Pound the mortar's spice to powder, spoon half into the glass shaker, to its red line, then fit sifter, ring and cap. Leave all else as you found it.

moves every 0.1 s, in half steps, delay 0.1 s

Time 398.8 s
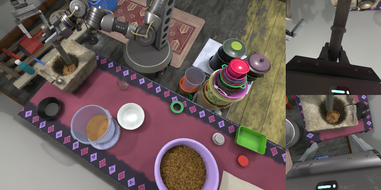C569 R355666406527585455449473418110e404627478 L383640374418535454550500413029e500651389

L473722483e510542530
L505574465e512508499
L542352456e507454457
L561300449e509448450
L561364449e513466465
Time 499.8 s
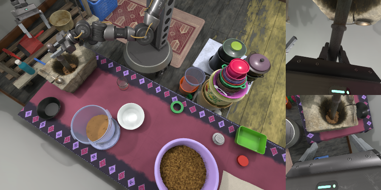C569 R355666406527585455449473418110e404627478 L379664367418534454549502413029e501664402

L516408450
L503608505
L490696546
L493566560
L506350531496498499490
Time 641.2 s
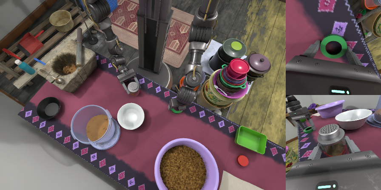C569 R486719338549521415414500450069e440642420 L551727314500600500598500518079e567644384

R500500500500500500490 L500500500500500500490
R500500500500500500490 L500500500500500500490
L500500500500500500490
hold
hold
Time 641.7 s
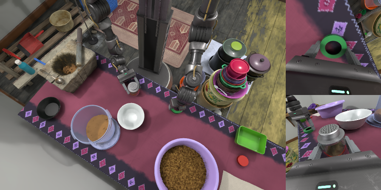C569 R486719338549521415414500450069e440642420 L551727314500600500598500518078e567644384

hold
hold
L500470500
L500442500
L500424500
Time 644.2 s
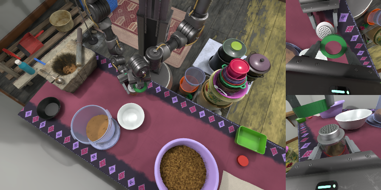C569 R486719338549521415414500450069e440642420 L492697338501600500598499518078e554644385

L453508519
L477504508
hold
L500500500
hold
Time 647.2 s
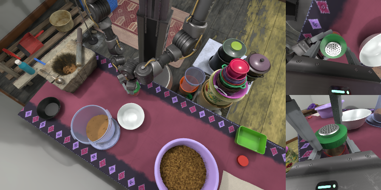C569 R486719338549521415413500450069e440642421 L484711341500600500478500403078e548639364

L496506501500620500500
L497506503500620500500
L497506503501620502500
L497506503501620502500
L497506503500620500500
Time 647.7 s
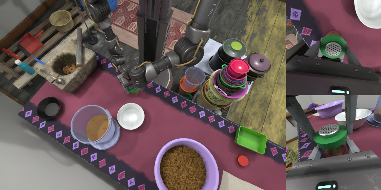C569 R486719338549521415413500450069e440642421 L484711341500600500406500466078e546633348

L497506503500622500500
L497506503500620500500
L499506502501618502500
L499506504500618500500
L499506504500618500500
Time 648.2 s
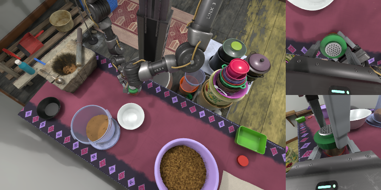C569 R486719338549521415413500450069e440642421 L483711341500600500421500561078e543625336

L499506504500622500500e484474471
L499506502500612500500
L499506502500576500500
L501506502500532500500
L501506502500508500500
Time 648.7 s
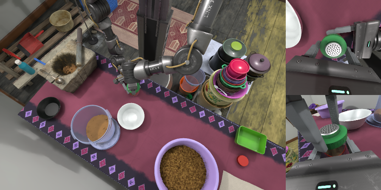C569 R486719338549521415413500450069e440643421 L483711341500600500491500600078e540618329

hold
hold
L501506502500502500517
hold
hold
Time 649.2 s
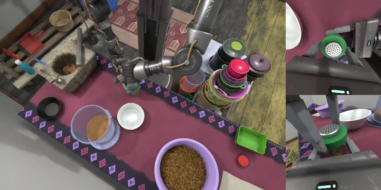C569 R486719338549521415413500450069e440643421 L483712341500600500493500600085e540618329

hold
L498498501500476500500
L498496501500432500500
L499496498500398500500
L501498498500384500500
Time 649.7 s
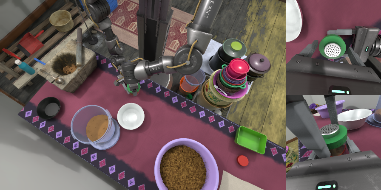C569 R486719338549521415414500450069e440643421 L483712342500600500465500594095e540620330

L501500498500382500500
L502502501500382500500
L500500500500382500500
L500500500500384500500
L500500500500384500500e512532551
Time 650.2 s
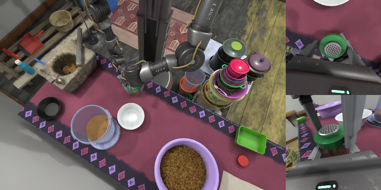C569 R486719338549521415414500450069e440643420 L483712341500600500402500521095e544627339

L501502502500384500500
L501500502500382500500
L500500500498382501500
L500500500499382498500
L500500500500384500500
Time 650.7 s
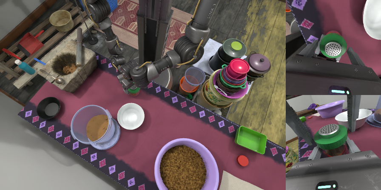C569 R486719338549521415414500450069e440642420 L484712341500600500430500429095e547634351

L498500501500384500500
L500500500498382501500
L500500500500382500500
L500500500500384500500
L500500500500386500500
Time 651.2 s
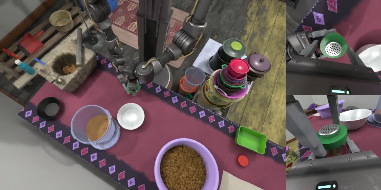C569 R486719338549521415414500450069e440642420 L484712341500600501523501403095e548640367

L500500500498384499500
L500500500498382499500
L500500500498384501500
L500500500498386501500
L500500500500384500500
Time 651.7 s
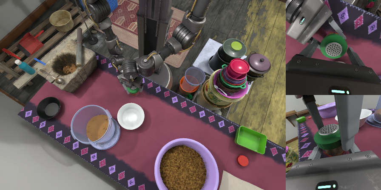C569 R486719338549521415414500450069e440642420 L483712341500600500594500466095e549642377

L498498501500406500500
L500498500498450501500
L502500499498486501460
L502502499500500500460
L500500500500502500460
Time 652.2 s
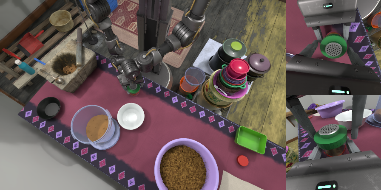C569 R486719338549521415414500450069e440642420 L484712341500600500598500518089e549643381

L500500500500500500460
L498500501500500500490
L500500500500500500490
L500500500500526500490
L500502500500568500500
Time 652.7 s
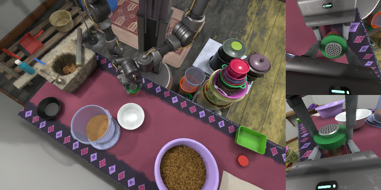C569 R486719338549521415414500450069e440642420 L484712341500600500599500517079e549643381

L498504501500602500500
L499504498500616500500
L498504499500620500500e500496463
L498504499500620500500
L498504499500618500500
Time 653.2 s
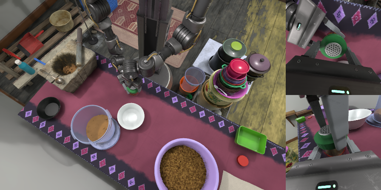C569 R486719338549521415413500450069e440642420 L484712341500600500576500435079e549642376

L498504499500618500500
L498504501500620500500
L498504501500618500500e497482435
L498504501500618500500
L498504501500618500500
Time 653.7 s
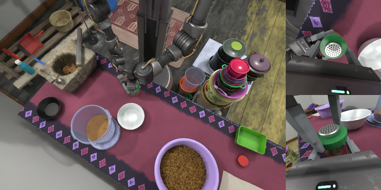C569 R486719338549521415413500450069e440643421 L484712341500600500487500401079e548640365

L496504501500620500500
L496504501500618500500
L496504501500620500500
L498504501501620502500
L498504501500618500500
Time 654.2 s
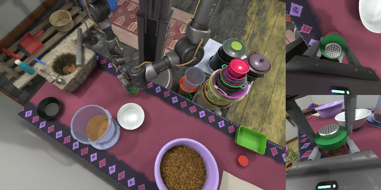C569 R486719338549521415413500450069e440642421 L484712341500600500409500458079e546633348

L498504501500618500500
L499506502500618500500
L499506502500620500500
L499506502500618500500
L499506502500618500500
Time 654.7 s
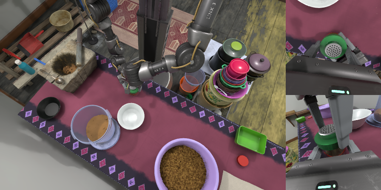C569 R486719338549521415413500450069e440642421 L484712341500600500416500554079e543625336

L499506502500618500500e480472472
L499504502500620500500
L498504501500596500500
L500504500500552500500
hold
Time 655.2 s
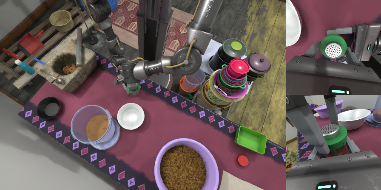C569 R486719338547521414412500452070e441642421 L483712341500600500488500599079e539618329

L501504502
hold
hold
hold
R502500499500494500527 L501504502500506500517
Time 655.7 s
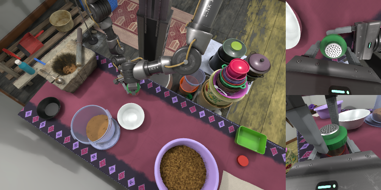C569 R486719338547521414412500452069e441642421 L483712341500600500490500600079e539617328

hold
hold
L500504500
R499498502 L498498499
R492494515 L500474500
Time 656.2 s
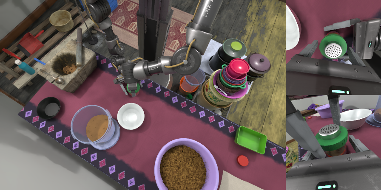C569 R486719338549521415413500450096e441642420 L483713341500600500492500600096e539617328

R483490529 L500444500
R475486540 L499426498
R476482542 L501426498e497464466
R476478542 L527452485501486504500e533472462
R479472537 L553480467501472510500
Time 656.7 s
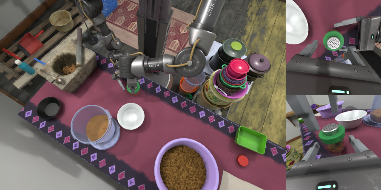C569 R482715346549521415414500450096e430643428 L484699341499600500492500600096e539613323

R480460534 L582494449500458516500
R484446527 L592490440499454519500
R474436511499500502500 L599482436496450518500
R460430490499502504500 L602474433494446516483
R441416474500502508500 L607464430492442517500
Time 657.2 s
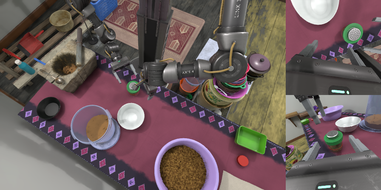C569 R476703352549521415413499450096e413640438 L504695328486599496457498590096e568610317

R432404469502502508500 L615456426492440517500
R426394464501502512500 L620446424492438517500
R429394465501504512500 L621442426490436517500
R429392465502504514500 L621436426490434515500
R425392466504504514500 L622432428490434515500
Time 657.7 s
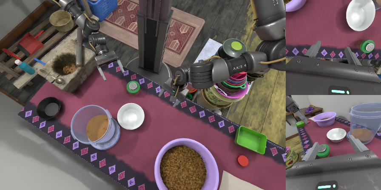C569 R459680344544528415412492452096e389629438 L533683309479596479417494556079e605599322

R424392464502504516500 L617430427492432517500
R424394464502504516500 L616432430493430519500
R424394464505504517500 L612432431493428520500
R427394466505502517500 L609436434493428520500
R427394466504502515500 L605440435496428524500
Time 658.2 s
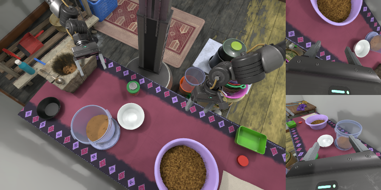C569 R440653336536537414413481455096e370613436 L561666292483591461402482501079e630581332

R425394466504502515500 L602444433497426526500
R424394464504502515500 L600450432498424530500
R424392464504502515500 L599454430498420532500
R427394466504502514500e453398478 L598462432499420535500
R429398467503502512500e460400482 L596466433500420537500
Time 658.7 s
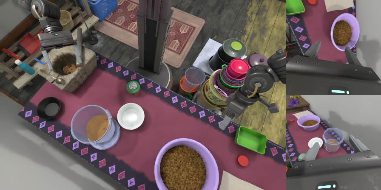C569 R422627327530544415415471455096e355591431 L586653275491586451428460443079e640566340

R436408470502502508500 L596474435502418539500
R448422475503502505500 L594478435503414541500
R467454486 L591486438504414545500
R486482493 L586490442504414547500
L583496445507414548500
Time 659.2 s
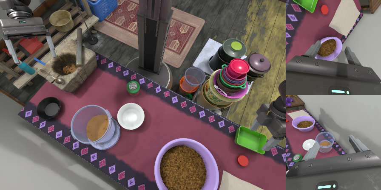C569 R409609322526547416416468456096e349573428 L610648259497586448500448414079e643561343

R502500499 L576500451506416546500
L571502454509414547500e484510477
L561504459509416547500e478518473
L554504463509418547500e476522473
L546508469510420545500e471528470
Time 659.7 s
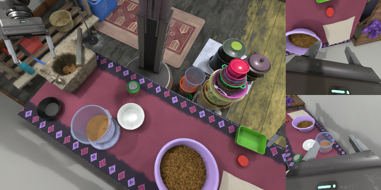C569 R409609322526547416416468456096e348573428 L627648247497588452574470440079e639564338

L538506473509424543500e471524468
L529504476508432539500e470518467
L519504485507456525500
L507500494503480512500
hold
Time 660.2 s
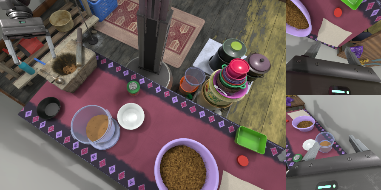C569 R409609321526547416416468456096e349573428 L634649241494590457599500486079e632570331

hold
hold
hold
hold
L499500498
L499500498
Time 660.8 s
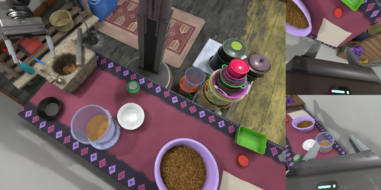C569 R409609322526547416416468456096e349573428 L634649241494590457599500487079e632570330

L499500498
hold
L500500500
hold
R500502500 L500502500
R500508500e500506500 L500508500e501508502
R500518500e500518500 L500518500e501518502
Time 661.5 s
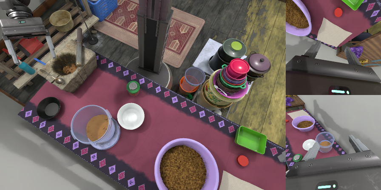C569 R409609322526547416416468456096e349573428 L634649241494590457599500487079e632570330

R500530500e500530500 L500530500e502530501
R500540500e501540502 L500538500e502540501
R500548500e501546502 L500550500e500548500
R498556501e501552504 L500558500e498552499
R501558502e501554502 L500558500e498554499
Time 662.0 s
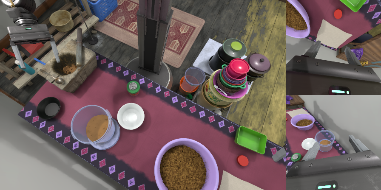C569 R409617322526547416416468456096e349580428 L635658241494590457599500487079e632578330

R500552500e501552502 L500552500e500552500
R500550500e500550500 L500548500e501550502
R500548500e500550500 L500548500e501548502
R501548502e500548500 L500548500e501548502
R500548500e500548500 L500548500e501550502
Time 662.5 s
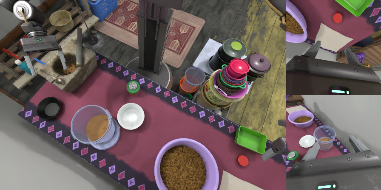C569 R409630322526547416416468456096e349593429 L635671241494590457599500487079e631591330

R500548500e500548500 L500548500e500550500
R500548500e500550500 L500548500e500548500
R500548500e500548500 L500546500e500548500
R500548500e501548502 L500546500e501548502
R500544500e500544500 L501546502e501546502
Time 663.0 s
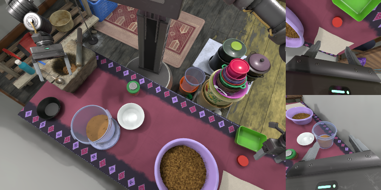C569 R409642322526547416416468456096e349605429 L635683241494590457599500487079e631603330

R501542502e500544500 L498542501e500542500
R501544502e500544500 L500544500e500544500
R498546501e500546500 L500544500e500546500
R498546501e500546500 L500546500e500546500
R500546500e500546500 L500544500e501546502
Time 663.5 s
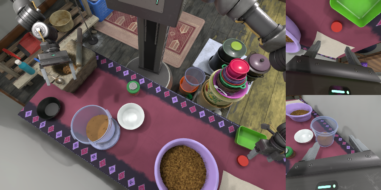C569 R409654322526547416416468456096e349617429 L635694241494590457599500487079e631614330

R500544500e500544500 L500544500e500544500
R500542500e500544500 L500544500e500544500
R500538500e499540498 L498538501e502542501
R500528500e498534499 L500528500e505534503
R500516500 L500516500e503520503
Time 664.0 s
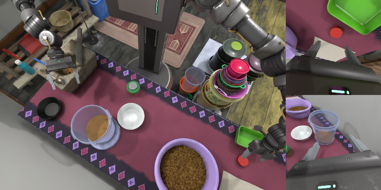C569 R409664322526547416416468456096e349628429 L634705241494590457599500487079e631625330

hold
L501500502
hold
hold
hold
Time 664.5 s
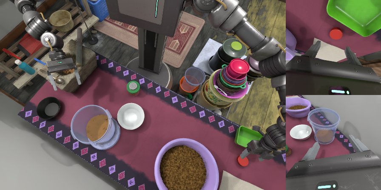C569 R409666322526547416416467456096e348630428 L634707241494590457599500487079e632627330

L503528495
L503554489
L504570484499502498500
L504566484
L503552489
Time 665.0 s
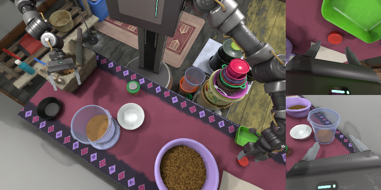C569 R409666322526547416416468456096e348630428 L635717239494590457599500486079e627632326

L500538492
L500530492
L500528494
L499518496
L499508498
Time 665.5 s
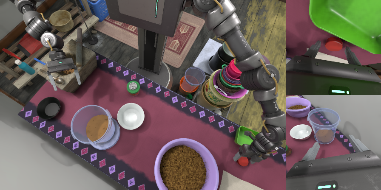C569 R409666322526547416416468456096e348630428 L635726237494590457599500486079e617638320

hold
L500498500500500500460
L500500500500500500460
L500500500500500500460
L500500500500500500460
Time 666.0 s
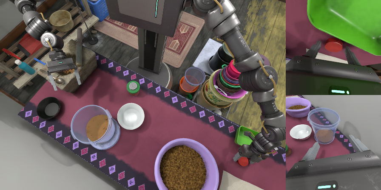C569 R409666322526547416416468456096e348630428 L635726237494590457599499486069e615639319

L500498500500500500460
L498500501500500500490
L498500501500500500490
L500500500500500500490
hold
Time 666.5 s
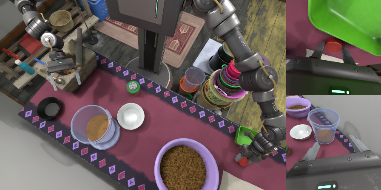C569 R409666322526547416416468456096e348630428 L635726237494590457599499486054e616639319

L500500500
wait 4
R500498500 L500498500
R500490500e500488500 L500490500e500490500
R500476500e500476500 L500476500e500476500
R500464500e501464502 L500462500e498462501
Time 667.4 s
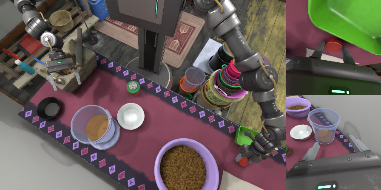C569 R409665322526547416416468456096e348630428 L635725237494590457599499486054e615638319

R501454502e500456500 L501454502e502456501
R501444502e498450501 L501444502e512450507
R500448500e498452501 L501448502e510452508
R500448500e500452500 L500448500e507452504
R500456500e500456500 L500458500e498456501
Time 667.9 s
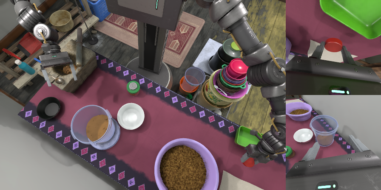C569 R409653322526547416416467456096e348619428 L635713237494590457599499486054e617628320

R500456500e500456500 L500456500e500456500
R500460500e500458500 L500460500e498458499
R500458500e500458500 L500458500e498458501
R500456500e500456500 L500456500e500458500
R500458500e500458500 L500456500e501458502
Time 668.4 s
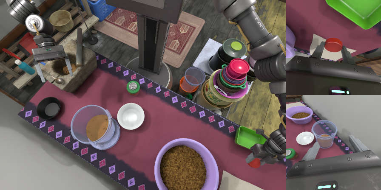C569 R409643322526547416416468456096e348608428 L635702237494590457599499486054e617617320

R500460500e501460502 L501460502e500460500
R500460500e501458502 L500460500e498458501
R500456500e500456500 L500458500e500458500
R500456500e500458500 L500456500e502458501
R501460502e501460502 L500458500e501460502
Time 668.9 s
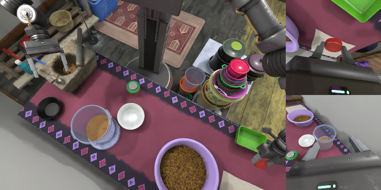C569 R409632322526547416416468456096e348597428 L635692237494590457599499486054e617606320

R501462502e501462502 L500460500e498460499
R500460500e501460502 L500460500e498460499
R498460501e500458500 L500460500e500458500
R500462500e500460500 L500462500e498462501
R500470500e501466502 L500468500e491466496
